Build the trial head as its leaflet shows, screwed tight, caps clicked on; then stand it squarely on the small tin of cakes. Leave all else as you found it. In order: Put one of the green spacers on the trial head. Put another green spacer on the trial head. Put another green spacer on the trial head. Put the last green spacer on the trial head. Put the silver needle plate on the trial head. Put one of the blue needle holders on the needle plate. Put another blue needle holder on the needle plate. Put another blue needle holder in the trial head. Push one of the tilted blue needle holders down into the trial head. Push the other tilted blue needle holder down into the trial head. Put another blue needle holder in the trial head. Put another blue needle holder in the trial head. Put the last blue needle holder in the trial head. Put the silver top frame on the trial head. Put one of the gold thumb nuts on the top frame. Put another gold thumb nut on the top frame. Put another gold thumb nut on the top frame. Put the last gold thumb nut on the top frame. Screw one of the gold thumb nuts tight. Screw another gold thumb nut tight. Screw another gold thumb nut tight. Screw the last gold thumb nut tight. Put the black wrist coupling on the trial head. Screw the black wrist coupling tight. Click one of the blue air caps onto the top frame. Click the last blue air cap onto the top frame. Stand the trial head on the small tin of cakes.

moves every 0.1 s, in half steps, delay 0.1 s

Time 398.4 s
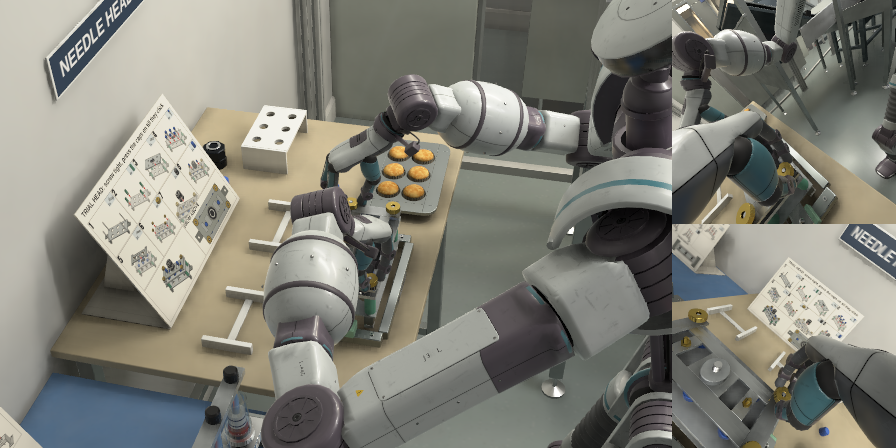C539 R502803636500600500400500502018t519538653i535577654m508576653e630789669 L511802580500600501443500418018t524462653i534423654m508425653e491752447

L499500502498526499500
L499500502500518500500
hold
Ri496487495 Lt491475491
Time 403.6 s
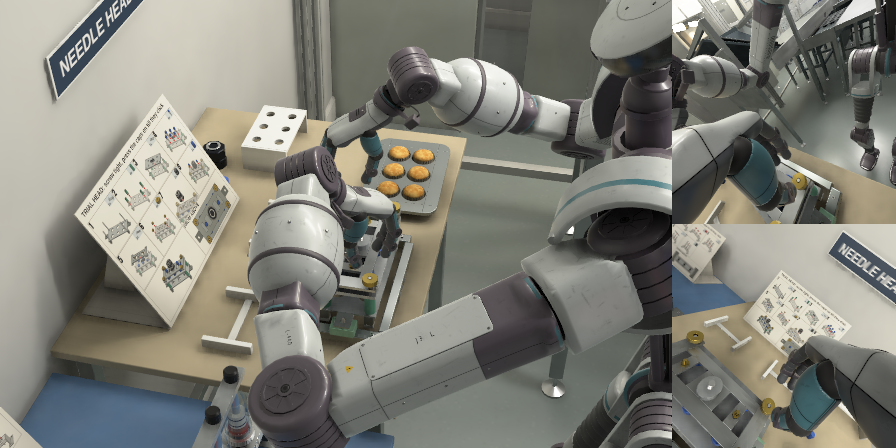C539 R502788636500600500400500503039t521528653i533587654m509588655e623785673 L511787580500600500423500436038t521471653i534413655m509412655e486746455

L503498499 B474511492
B461516488
B451520486
B446523484
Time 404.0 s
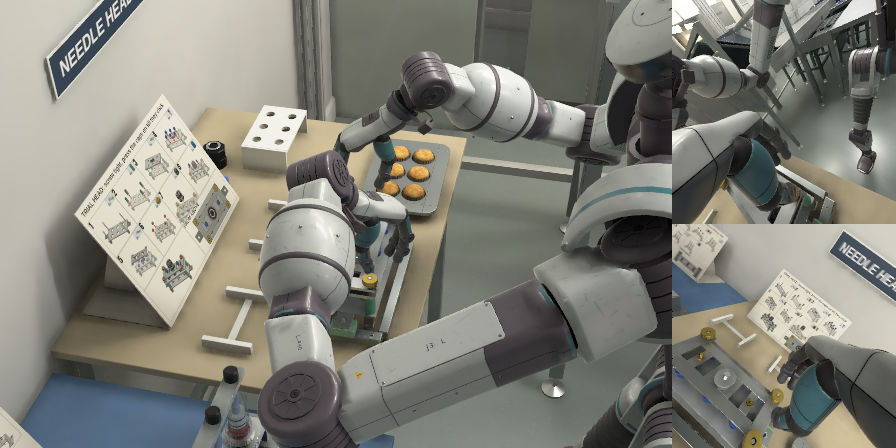C539 R511788632500600499400501505039t521528653i533587654m509588655e634785665 L519787576501600500422501438038t521471653i534413655m509412655e493746451

B444524484
B447524484
R496502502 B452521486
B460517488
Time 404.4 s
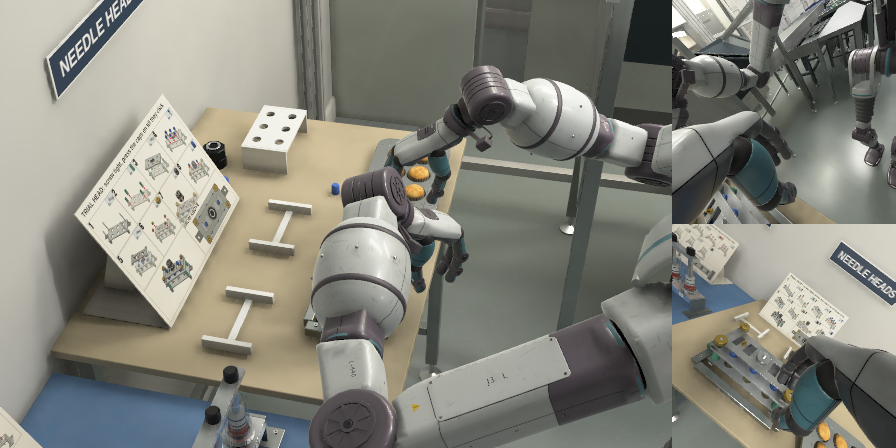C539 R537787618500600500400500510039t521528653i533587654m509588655e660785646 L541787561500600500419500441038t521471653i534413655m509412655e508746439

B471512491
B484507495
L494504506498502499500
hold
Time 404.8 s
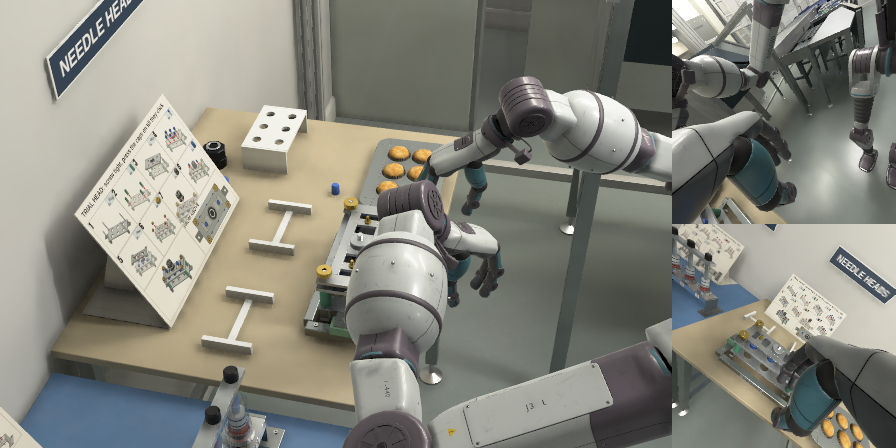C539 R551787610499600500401499513039t521528653i533587654m509588655e674785635 L554786553500600501417500444038t521471653i534413655m509412655e516746432

L494504506498500499500
hold
hold
hold
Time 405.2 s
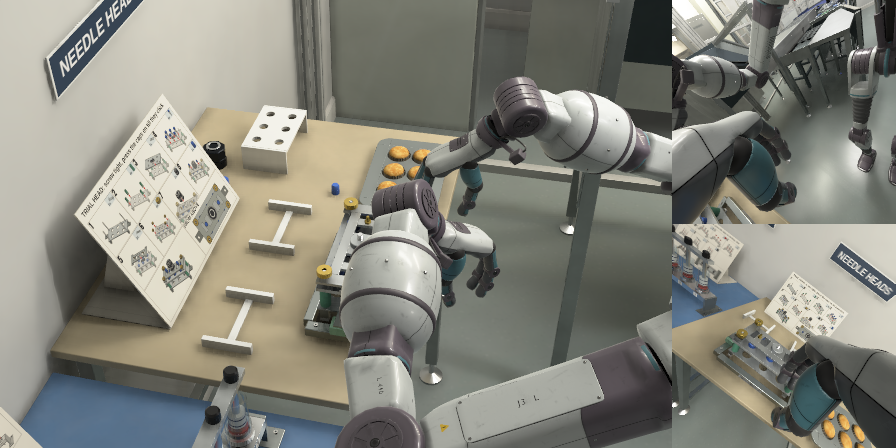C539 R548788611500600500401500512039t521528653i533587654m509588655e673785635 L552787554500600500417500444038t521471653i534413655m509412655e515746433

hold
hold
hold
hold
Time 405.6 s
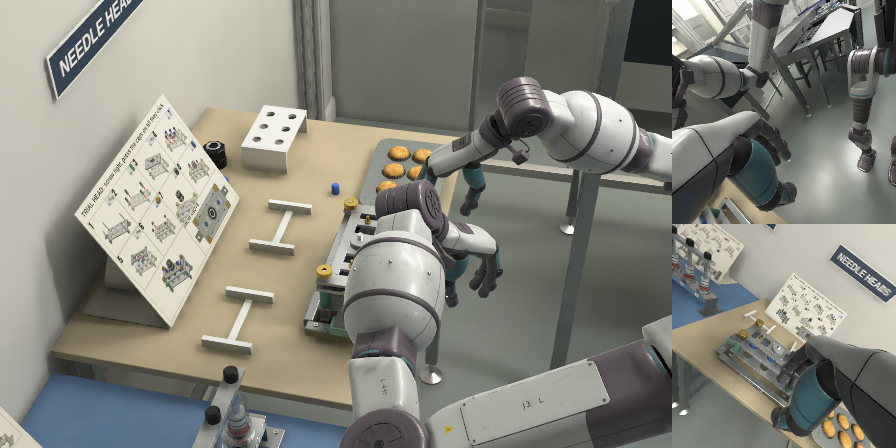C539 R549787610500600500401500512039t521528653i533587654m509588655e674785635 L553787553500600500417500444038t521471653i534413655m509412655e516746432

R495500504500492500500 L493500503500492500500
R486502510500484500500 L483502508500482500500
R479506518500476500500 L472504513500474500500
R474508521500470500500 L465504518500470500500
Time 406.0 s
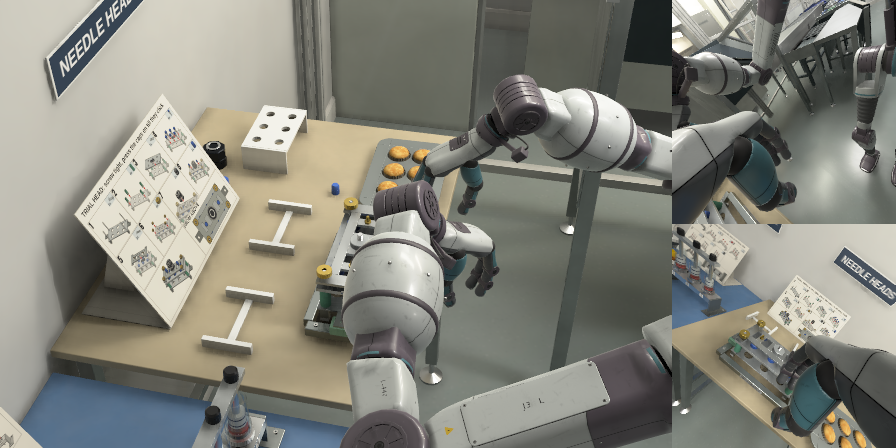C539 R548788612500600500400500507039t521528653i533587654m509588655e673784636 L551787554500600500421500439038t521471653i534413655m509412655e516746432

R470506524500468500500 L462504518500466500500
R469506525500466500500 L460504517502464501500
R469506525500464500500 L460504517502464501500
R470506524500466500500 L460502517502462501500
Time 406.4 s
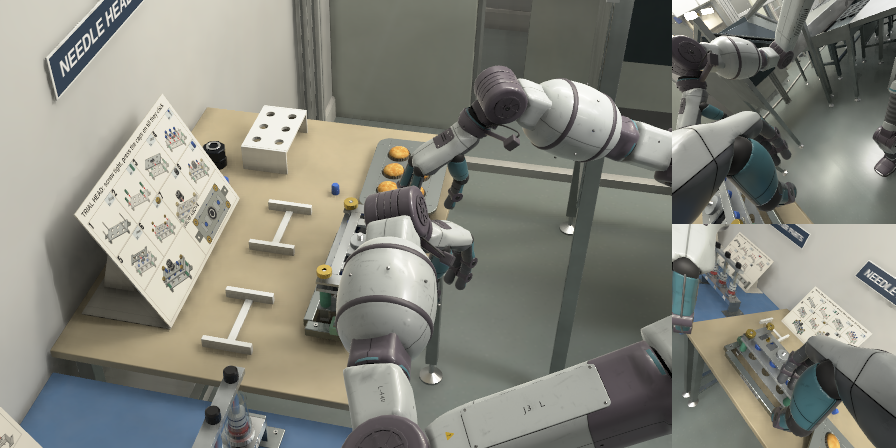C539 R542789617500600500402500483039t521528653i533587654m509588655e669780639 L543788558501600499438500421038t521471653i534413655m509412655e516746429

R470508524499466502500 L460502517502462501500e500494488
R469508525499466502500 L462504518502464501500e498494492
R468508524500466500500 L462504518502464501500
R469508523500464500500 L462504518502464501500
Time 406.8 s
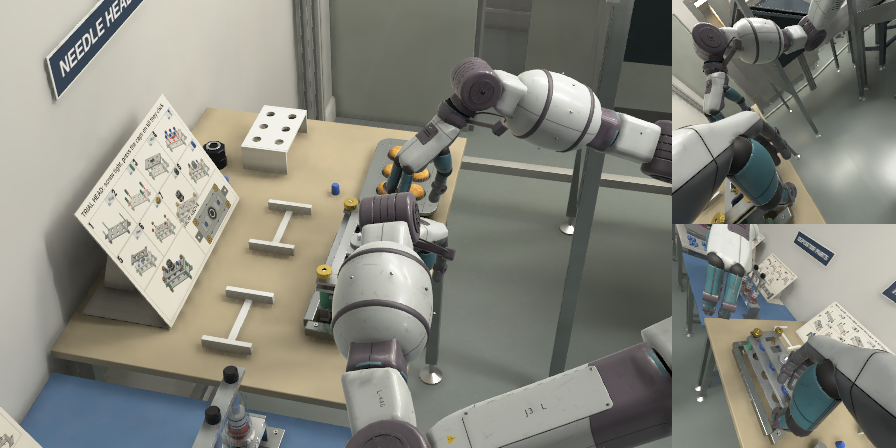C539 R535791622500600500410500457039t521528653i533587654m509588655e662777641 L534789562501600499462500407038t521471653i534413655m509412655e516746427

R470506524500464500500 L459502519501464503500
R470506524500466500500 L462504518501462503500
R470506524501468498500 L462504518502462501500
R473506520503470499500 L462504518502464501500
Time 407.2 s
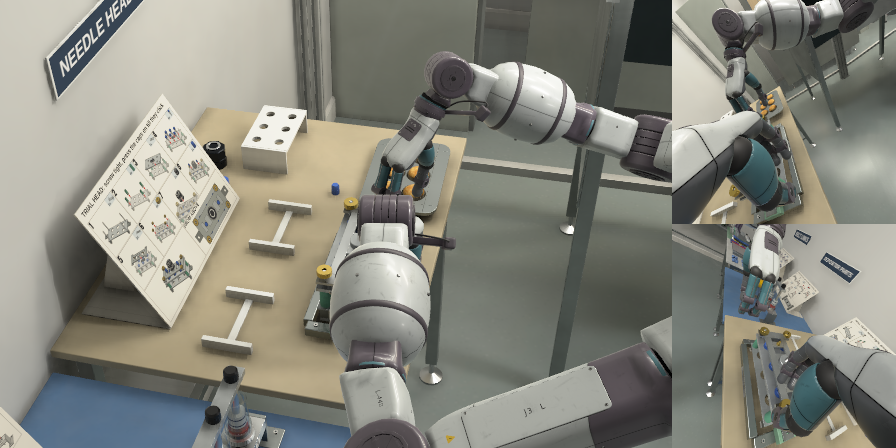C539 R529792627500600499424499435039t521528653i533587654m509588655e651775641 L526790566501600499489499401038t521471653i534413655m509412655e516746428

R479504515502478501500 L459504519501464503500
R486504510500484500500 L461504520501464503500
R493502507 L464502519501462503500e499504516
R498498503500498500500 L462504518501462503500e500504519
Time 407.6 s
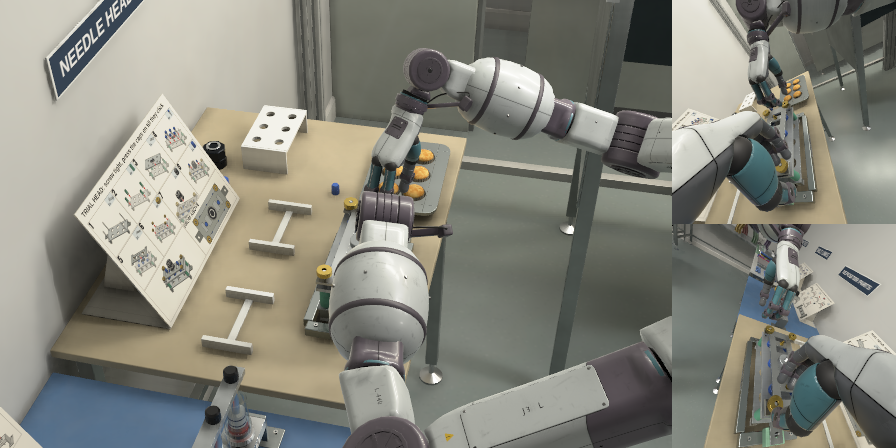C539 R524794631500600500437500422039t521528653i533587654m509588655e642772640 L517791570501600500517500401038t521471653i534413655m509412655e516748431

R500498500 L462504518502464501500
L462504518500464500500
L462504518499464502500
L462506518501462503500
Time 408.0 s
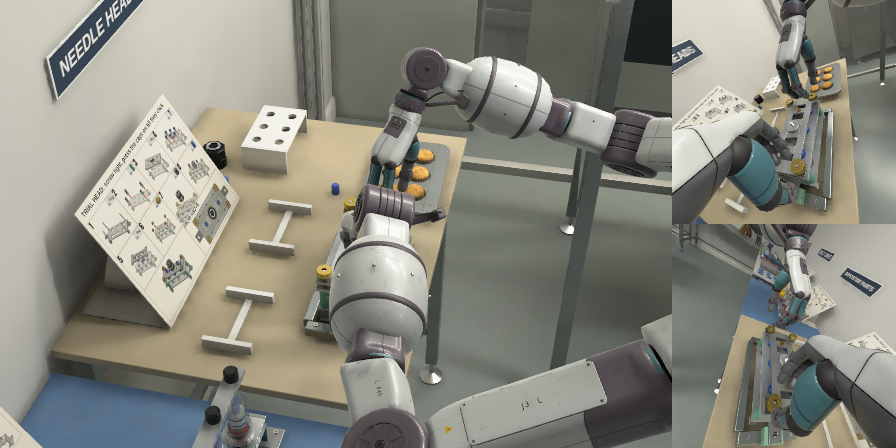C539 R524793631500600500438500422039t521528653i533587654m509588655e642772640 L509791574501600500543500410038t521471653i534413655m509412655e516749436

L462506518501462503500
L462504518499464502500
L461502520499464502500e500502540
L461504520499464502500e499500542
